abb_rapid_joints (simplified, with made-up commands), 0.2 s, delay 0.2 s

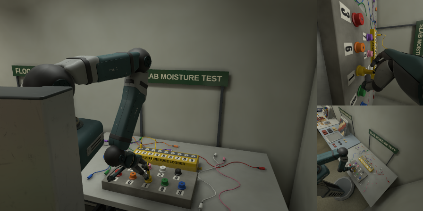R joints 30 75 134 -85 -53, 375 -200 78, 16 -64 -75, 98 17 6, 18, tips 17 24 106, 17 70 108, 7 44 71. Torso joints 881. Base. Camera -420 -315 597, 96 9 -25, 9 -100 0
MoveAbsJ [29.7,74.9,134.1,-84.5,-53.0], v10, fine, tool0;
g_MoveTo 17.8;
Set_thumb [16.6,24.1,106.4];
Set_index [16.9,69.6,107.9];
Set_middle [6.6,44.1,70.6];
Set_torso [880.9];
Set_base [0.0,0.0,0.0];

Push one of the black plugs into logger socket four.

MoveAbsJ [24.1,60.5,142.9,-76.2,-49.1], v300, fine, tool0;
g_MoveTo 16.3;
Set_thumb [16.5,24.4,105.9];
Set_index [16.5,69.1,107.8];
Set_middle [6.6,43.2,73.7];
